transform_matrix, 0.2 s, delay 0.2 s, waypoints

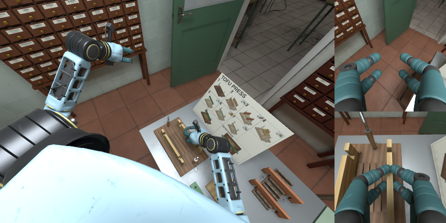R 415 65 105, 34 58 -74, 86 -50 0, 0, tips 19 -6 130, 19 7 130, -19 11 132, -19 -13 131. L 490 450 399, 78 11 -61, 14 -99 0, 34, tips 19 25 131, 19 -25 131, -19 -25 131, -19 25 131. Base. Head 28 58. Camera 113 35 755, 47 25 -85, 47 -88 0
right matrix: 0.374 0.865 0.335 0.415 0.644 -0.503 0.577 0.065 0.668 0.000 -0.745 0.105; gripper: 0.000; thumb: 0.019 -0.006 0.130; index: 0.019 0.007 0.130; middle: -0.019 0.011 0.132; ring: -0.019 -0.013 0.131
left matrix: 0.608 0.140 0.781 0.490 0.085 -0.990 0.112 0.450 0.789 -0.002 -0.614 0.399; gripper: 0.034; thumb: 0.019 0.025 0.131; index: 0.019 -0.025 0.131; middle: -0.019 -0.025 0.131; ring: -0.019 0.025 0.131
base: 0.000 0.000 0.000
head: 0.494 1.006

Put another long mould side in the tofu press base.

right matrix: 0.374 0.863 0.339 0.417 0.641 -0.505 0.579 0.067 0.671 0.001 -0.742 0.096; thumb: 0.019 -0.004 0.130; index: 0.019 0.004 0.129; middle: -0.019 0.005 0.129; ring: -0.019 -0.007 0.129
left matrix: 0.608 0.132 0.783 0.490 0.082 -0.991 0.104 0.450 0.790 0.001 -0.613 0.399; index: 0.019 -0.026 0.132; middle: -0.019 -0.026 0.132; ring: -0.019 0.026 0.131
